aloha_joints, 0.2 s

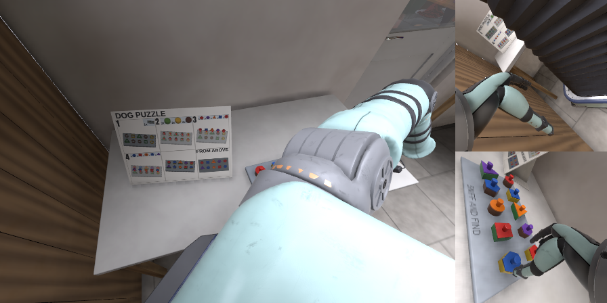R joints -32 84 -88 52 47 88 5, -116 -684 869, 0 -1 -100, 100 -5 0, 40, tips 13 3 105, 13 75 106, 6 36 60. L joints -56 59 -10 121 92 -27 -67, 66 329 815, 0 0 -100, -62 79 0, 81, tips 13 10 103, 18 -89 104, 3 -90 105. Torso joints 353. Base. Head -55 52. Camera 46 -63 1475, 33 -50 -80, -82 -57 2
[-0.972, 1.032, -0.171, 2.111, 1.607, -0.463, -1.173, 1.00, 0.013, 0.010, 0.103, 0.018, -0.089, 0.104, 0.003, -0.090, 0.105, -0.561, 1.457, -1.528, 0.915, 0.816, 1.534, 0.094, 0.49, 0.013, 0.003, 0.105, 0.013, 0.075, 0.106, 0.006, 0.036, 0.060, 0.353, 0.000, 0.000, 0.000, -0.958, 0.908]

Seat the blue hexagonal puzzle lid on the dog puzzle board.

[-0.971, 1.032, -0.171, 2.110, 1.609, -0.463, -1.174, 1.00, 0.013, 0.010, 0.103, 0.018, -0.089, 0.104, 0.003, -0.090, 0.105, -0.632, 1.637, -1.512, 1.176, 0.833, 1.569, -0.008, 0.52, 0.013, 0.002, 0.105, 0.013, 0.076, 0.106, 0.005, 0.037, 0.061, 0.353, 0.000, 0.000, 0.000, -0.958, 0.908]
